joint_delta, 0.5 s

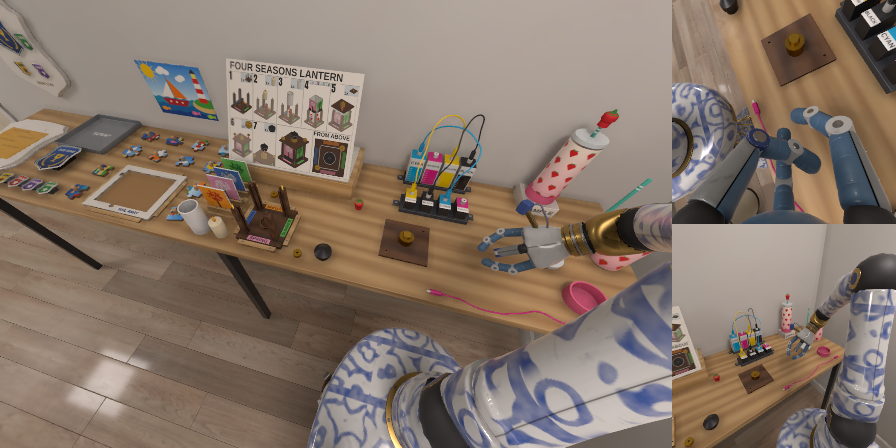R joints 46 14 10 115 33 75 5, 395 -81 122, 10 63 -77, 57 -67 -48, 26, tips 0 29 102, 15 9 146, -15 8 146. Torso joints 413. Base. Camera 12 171 630, 59 16 -79, 27 -96 0

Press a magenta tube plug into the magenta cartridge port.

R493519453583490501712501i500500500m500500500
